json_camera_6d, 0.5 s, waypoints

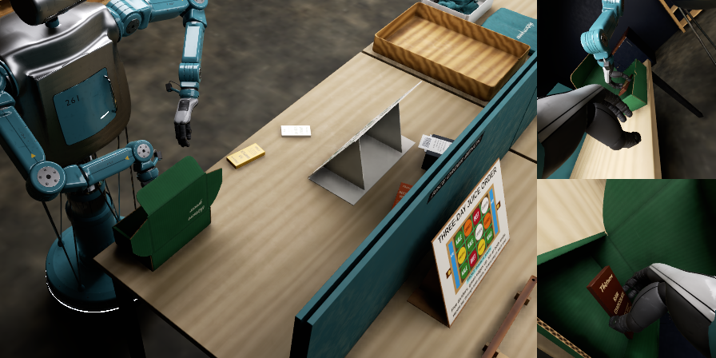R -325 119 1864, -17 80 58, 78 47 -42, 49, tips 15 14 124, 23 79 125, 4 77 124. L -276 -132 2037, 9 84 53, 18 -54 83, 32, tips 15 -23 124, 21 -70 125, 4 -70 125. Base. Camera 2300, 4 -70 -71
{"right": {"position": [-0.325, 0.119, 1.864], "rotation": [0.603, -0.376, 0.703, 0.778, 0.471, -0.416], "gripper": 0.049, "thumb": [0.015, 0.014, 0.124], "index": [0.023, 0.079, 0.125], "middle": [0.004, 0.077, 0.124]}, "left": {"position": [-0.276, -0.132, 2.037], "rotation": [-0.979, -0.017, 0.201, 0.179, -0.536, 0.825], "gripper": 0.032, "thumb": [0.015, -0.023, 0.124], "index": [0.021, -0.070, 0.125], "middle": [0.004, -0.070, 0.125]}, "base": [0.000, 0.000, 0.000]}

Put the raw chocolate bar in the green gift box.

{"right": {"position": [-0.328, 0.158, 1.904], "rotation": [0.603, -0.378, 0.703, 0.779, 0.468, -0.417], "gripper": 0.034, "thumb": [0.016, 0.025, 0.123], "index": [0.021, 0.072, 0.124], "middle": [0.004, 0.074, 0.124]}, "left": {"position": [-0.276, -0.132, 2.036], "rotation": [-0.979, -0.017, 0.201, 0.179, -0.536, 0.825], "gripper": 0.032, "thumb": [0.015, -0.023, 0.124], "index": [0.021, -0.070, 0.126], "middle": [0.004, -0.071, 0.125]}, "base": [0.000, 0.000, 0.000]}
